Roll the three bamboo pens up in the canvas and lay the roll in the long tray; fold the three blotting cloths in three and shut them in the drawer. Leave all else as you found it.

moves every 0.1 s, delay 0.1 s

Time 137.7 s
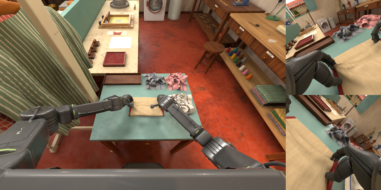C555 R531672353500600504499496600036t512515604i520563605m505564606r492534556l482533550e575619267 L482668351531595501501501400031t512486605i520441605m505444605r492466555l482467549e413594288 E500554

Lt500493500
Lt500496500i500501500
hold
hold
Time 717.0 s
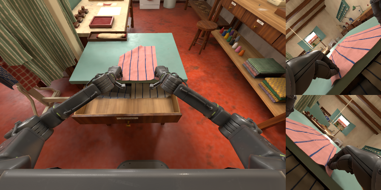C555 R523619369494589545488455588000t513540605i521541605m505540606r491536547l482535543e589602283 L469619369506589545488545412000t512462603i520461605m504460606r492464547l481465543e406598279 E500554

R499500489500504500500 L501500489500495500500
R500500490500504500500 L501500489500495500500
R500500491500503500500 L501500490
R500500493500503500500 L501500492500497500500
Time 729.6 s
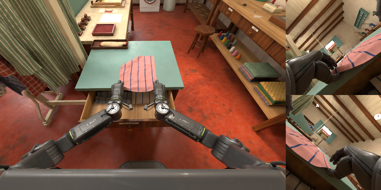C555 R521636362499567575499425567019t513524605i520556605m505556605r492534556l482533550e582616268 L470636361499567574501574433018t513475605i520445605m505445605r492466556l482467551e415614263 E500554

Rt500504500i500496500m500496500 Lt500495500i500505500m500505500
Rt500504500i500495500m500496500 L500500498t500494500i500505500m500505500
Rt500504500i500495500m500496500 Lt500494500i500505500m500505500
Rt500504500i500495500m500495500 Lt500494500i500505500m500505500
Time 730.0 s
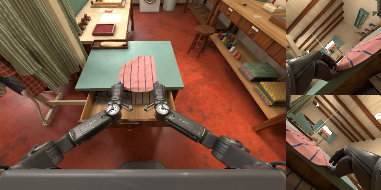C555 R521636362499567574499426567010t513529605i520551605m505551605r492534556l482533550e583616268 L470636361499567574501574433006t513469605i520451605m505451605r492466556l482467551e414614262 E500554

Rt500505500i500495500m500495500 Lt500493500i500505500m500505500
Rt500505500i500495500m500495500 Lt500493500i500506500m500505500
Rt500505500i500495500m500495500 Lt500492499i500507499m500506499
Rt500505500i500495500m500495500 Li499508498m500508499
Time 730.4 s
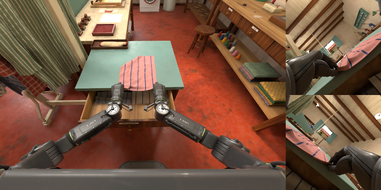C555 R521636362499567574499426567000t513533605i520546605m505546605r492534556l482533550e583616268 L470636361499567574501574433000t512466606i521454606m505454607r492466556l482467551e414614262 E500554

Rt500507500i500494499m500494500 Lt501489497i498505498m500504498r500500499l500500499
Rt500508499i499494498m500493499 Lt502482495i497507498m499507496r500500498l500500498
Rt500508498i499496499m499496498 Lt502475491i497509496m499510493r500500497
Rt501517495i497492497m499491496r500500498l500500499 Lt503474491i497510496l501500498
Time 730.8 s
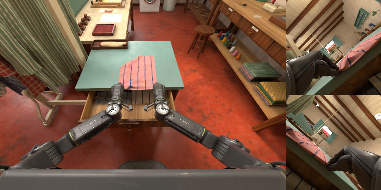C555 R521636362499567574499426567000t513532606i521542606m506544607r492534556l482533550e583616268 L470636361499567574501574433000t512468606i520457606m506456607r492466555l482467550e414614262 E500554

Rt502524492i496490496m498489494l501500498 Lm498511494r500500498l501499498
Rt503526491m498487494r500500497 Lt502475491r500500498
Ri496490496l501500498 Lr500500498l500500498
Rt503525491r500500498l500500498 Li497513495r500500498l500500498
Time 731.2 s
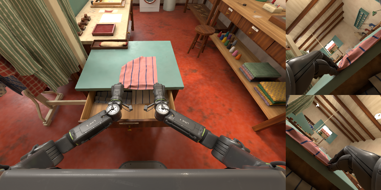C555 R521636362499567574499426567000t511533606i520541605m505543607r492534554l482533549e583616268 L470636361499567574501574433000t512466606i520455607m506455607r492466552l483466547e414614262 E500554

Ri497489495r500500498l500500498 Lr500500498
Rr500500498l500500498 Lr500500498l500500498
Rr500500498 Lr500500498
Ri494491496r500500498l500500498 Lr500499498l500499498
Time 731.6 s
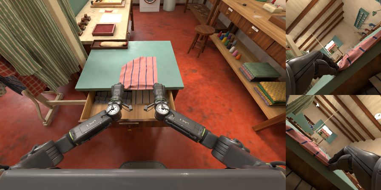C555 R521636362499567574499426567000t513534606i523540605m508544607r492534551l482533546e583616268 L470636361499567574501574433000t512466606i522456606m505455607r492466550l482467545e414614262 E500554

Rr500500498
R500499499r500501498l500501498 L500499499t503475491i495511496r500499499
R500497499i497489495 L500497499t502476491r500499499l500499499
R500494499t502524491 L500494498
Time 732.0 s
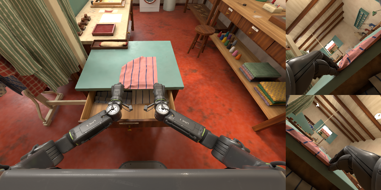C555 R521636362499567574499426567000t512534606i519542606m507543607r492534549l482534544e583616268 L470636361499567574501574433000t512466606i521456606m505455607r492465548l482465543e414614262 E500554

R501490498r500501499l500501499 L500490498499500499500
R501487498499500500500i495491496 L500487498r499499499
R500484497498500500500t502524491 L501484498498500500500
R500480497497500500500r499501499 L501480497497500500500
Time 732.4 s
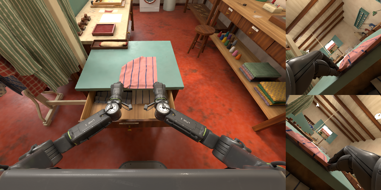C555 R521633361499568574499426568000t513533606i522540605m507543607r492535547l482535543e583615268 L470633360499568574501574432000t511467606i520456606m505455607r491464547l482465543e413614262 E500554

R501477496496500500500 L501477496496500500500
R501473496496500500500 L501473495496500500500
R502470495495501500500e507491510 L502470495495500500500e492490511
R502466494495500500500 L502467494495500500500t503476492e492489513
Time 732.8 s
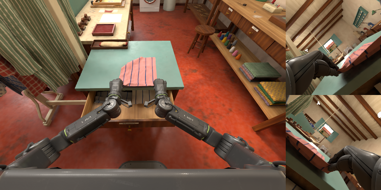C555 R521625360499571570499430571000t513533606i522541605m507543607r491536547l482535543e585614269 L470625359499571570501570429000t511467606i520456606m505455607r491464547l482465543e412612264 E500554

R502463494495500499500 L502464493495500500500e493488514
R502464493496500500500 L502464493495500500500
R502467494496500500500 L502467494496500500500
R502477495 L502476495
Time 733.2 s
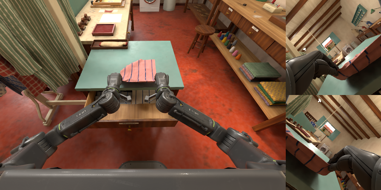C555 R522613358499575566499434575000t513533606i522541605m507543607r491536547l482535543e587610273 L471613357499575566502566425000t511467606i520456606m505455607r491464547l482465543e409608268 E500554

R501486497 L501487497
hold
hold
L500499499
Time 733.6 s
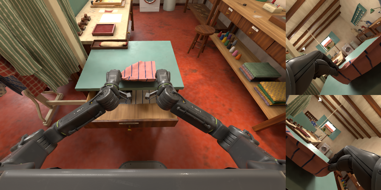C555 R522609357499576565499435576000t513533606i522541605m507543607r491536547l482535543e588609275 L471609356499576565502565424000t511467606i520456606m505455607r491464547l482465543e409607270 E500554

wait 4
R501497499 L500497499
R501492499e500491501 L500491499e500491502
R501484499e500483501 L500483499e500483502
R500476499e500476501 L500476499e500476501
R500470499e499473502 L500470499e500473502
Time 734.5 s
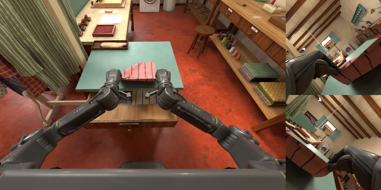C555 R523609357499576565499435576000t513533606i522541605m507543607r491536547l482535543e588609275 L471608356499576565502565424000t511467606i520456606m505455607r491464547l482465543e409606270 E500554

R500467499e499472503 L500467499e500472503
R500469499e499473502 L500469499e500473502
R500473499e499474501 L500474499e501474500
R500473499e499474501 L500474499e501474500
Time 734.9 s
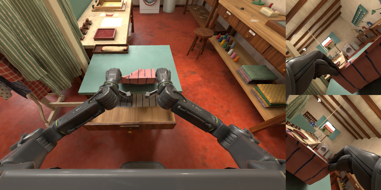C555 R522607357499576565499435576000t513533606i522541605m507543607r491536547l482535543e588610276 L471607356499576565502565424000t511467606i520456606m505455607r491464547l482465543e409607271 E500554

R500473499e500474501 L500473499e501474501
R501474499e500474501 L500474499e501475501
R501476499e500475500 L500475499e501475500
R501475499e499475500 L500475499e501475500
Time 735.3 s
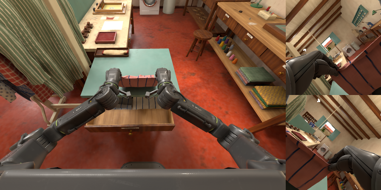C555 R522607357499576565499435576000t513533606i522541605m507543607r491536547l482535543e588610276 L471607356499576565502565424000t511467606i520456606m505455607r491464547l482465543e409607271 E500554

R500474499e499474500 L500474499e500474501
R500473499e499474501 L500474498e500474501
R500475499e499474501 L500475499e500474500
R500477499e500475500 L500477499e501475500
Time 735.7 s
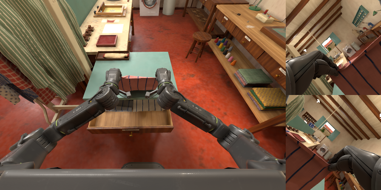C555 R522607357499576565499435576000t513533606i522541605m507543607r491536547l482535543e588610275 L471607356499576565502565424000t511467606i520456606m505455607r491464547l482465543e409607271 E500554

R500481499e500476498 L500481499e501476498
R500488499e500484498 L501488498e501484499
Le501492499
L500498499
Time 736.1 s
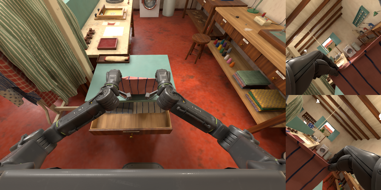C555 R522609357499576565499435576000t513533606i522541605m507543607r491536547l482535543e588609275 L471609356499576565502565424000t511467606i520456606m505455607r491464547l482465543e409607270 E500554

hold
hold
hold
hold
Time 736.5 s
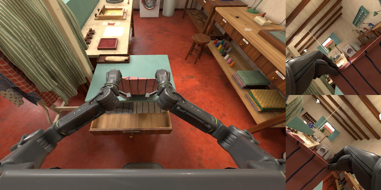C555 R522609357499576565499435576000t513533606i522541605m507543607r491536547l482535543e588609275 L471609356499576565502565424000t511467606i520456606m505455607r491464547l482465543e409607270 E500554

hold
hold
hold
hold
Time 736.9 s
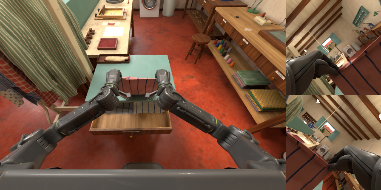C555 R522609357499576565499435576000t513533606i522541605m507543607r491536547l482535543e588609275 L471609356499576565502565424000t511467606i520456606m505455607r491464547l482465543e409607270 E500554

hold
R501495497 L501495497
R501490494501500500500 L501491495501500500500
R501485492502500500500 L501485492502500500500
R500481490503500500500 L500481490503500500500
R500479490504500500500e497503499 L500479489503500500500
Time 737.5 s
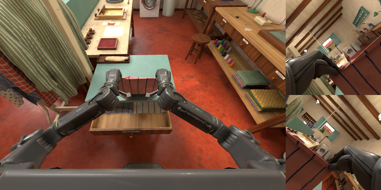C555 R523607356499576565499435576000t513533606i522541605m507543607r491536547l482535543e588609275 L471607355499576565502565424000t511467606i520456606m505455607r491464547l482465543e408606270 E500554

R500478489e493507495 L500478489503500501500
R500478489503500500500e489511492 L500478489503500501500
R501478489503500500500e487512491 L500478489503500500500e502501500
R500478489504500500500e486512491 L500479489503500500500e506507496
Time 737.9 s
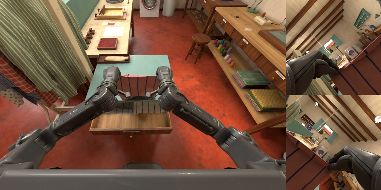C555 R522600353499574568499432574000t513533606i522541605m507543607r491536547l482535543e587610273 L471600352499574568501568426000t511467606i520456606m505455607r491464547l482465543e407605270 E500554

R501478489504500500500e485512491 L501479489503500500500e511512494
R500478489504500500500e483512491 L501478490504500500500e513513493
R501479490504500500500e482511492 L500479490504500500500e514513494
R500482491e484509494 L500481491e513511495
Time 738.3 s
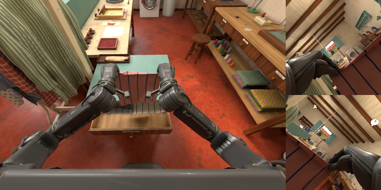C555 R523592349499570571499429570000t513533606i522541605m507543607r491536547l482535543e582615270 L471592349499571571501571429000t511467606i520456606m505455607r491464547l482465543e410608269 E500554

R500485493502501500500e487507496 L500485492502500500500e511508497
R500491495e492504497
R501495497e496502498
R501498498501500500500e499501499
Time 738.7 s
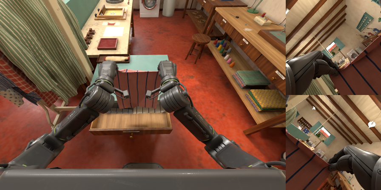C555 R523586347499569573499427569000t513533606i522541605m507543607r491536547l482535543e577617269 L471586346499569573501573431000t511466606i520456606m505455607r491464547l482465543e414612267 E500554

L500499499
hold
hold
hold
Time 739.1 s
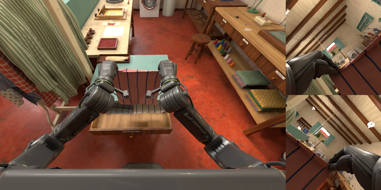C555 R523586347499568573499427568000t513533606i522541605m507543607r491536547l482535543e577618268 L471586346499569573501573431000t511466606i520456606m505455607r491464547l482465543e414612267 E500554

hold
hold
hold
hold
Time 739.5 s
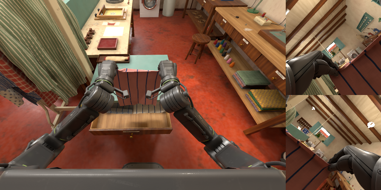C555 R523586347499568573499427568000t513533606i522541605m507543607r491536547l482535543e577618268 L471586346499569573501573431000t511466606i520456606m505455607r491464547l482465543e414612267 E500554

hold
hold
hold
hold
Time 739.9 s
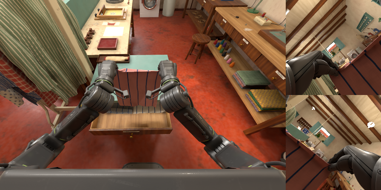C555 R523586347499568573499427568000t513533606i522541605m507543607r491536547l482535543e577618268 L471586346499569573501573431000t511466606i520456606m505455607r491464547l482465543e414612267 E500554

hold
hold
hold
hold
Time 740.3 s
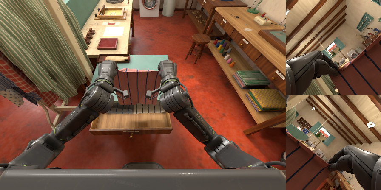C555 R523586347499568573499427568000t513533606i522541605m507543607r491536547l482535543e577618268 L471586346499569573501573431000t511466606i520456606m505455607r491464547l482465543e414612267 E500554

hold
hold
hold
hold
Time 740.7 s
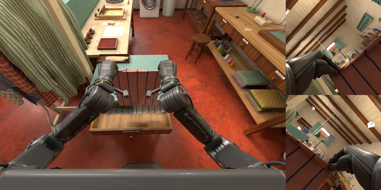C555 R523586347499568573499427568000t513533606i522541605m507543607r491536547l482535543e577618268 L471586346499569573501573431000t511466606i520456606m505455607r491464547l482465543e414612267 E500554

hold
hold
hold
hold
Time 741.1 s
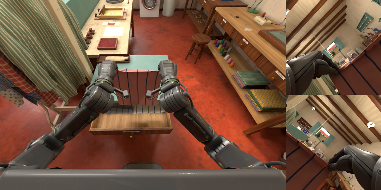C555 R523586347499568573499427568000t513533606i522541605m507543607r491536547l482535543e577618268 L471586346499569573501573431000t511466606i520456606m505455607r491464547l482465543e414612267 E500554

hold
hold
hold
R500501499 L500501499
R500507499498500500500e495504494 L501507499499500500500e506506493
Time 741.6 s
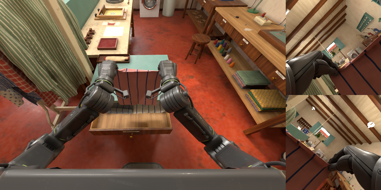C555 R523586347499568573499427568000t513533606i522541605m507543607r491536547l482535543e577618268 L471586346499569573501573431000t511466606i520456606m505455607r491464547l482465543e414612267 E500554

R500516500496500500500e488509486 L500516499496500500500e511511487
R500526500493500500500e481514478 L500526499493499500500
R501533500491500500500e483513477 L500533499491499500500
R500535500490500500500 L500536500490500500500
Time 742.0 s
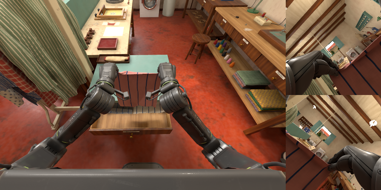C555 R523591347499571570499430571000t513533606i522541605m507543607r491536547l482535543e574620264 L471591346499572570501570429000t511466606i520456606m505455607r491464547l482465543e416614264 E500554

R500535500489500500500 L500535501490500500500
R500532500489500500500 L500533501490500500500
R501530500489500500500 L501530500490500500500
R501526500490500500500 L501527500490500500500
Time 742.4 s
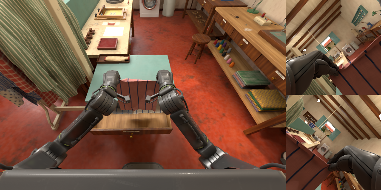C555 R523603347499579561499439579000t513533606i522541605m507543607r491536547l482535543e571623259 L471604347499579561501561421000t511467606i520456606m505455607r491464547l482465543e417616261 E500554

R501523500491500500500 L501524499491500500500
R500521499493500499500 L500521499492500500500
R500519499494500499500 L500518499494500500500
R500517499496500500500 L500516499496500500500
